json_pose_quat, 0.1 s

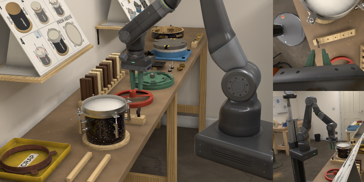R 478 56 999, 0 0 -100, 98 20 0, 20. Base. Camera -594 1350 1618, 60 -72 -36, -78 -63 -3
{"arm": {"position": [0.478, 0.056, 0.999], "rotation": [0.000, -0.632, -0.775, -0.002], "gripper": 0.020}, "base": [0.000, 0.000, 0.000]}

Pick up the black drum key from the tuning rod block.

{"arm": {"position": [0.474, 0.052, 0.966], "rotation": [0.001, -0.579, -0.815, -0.001]}}
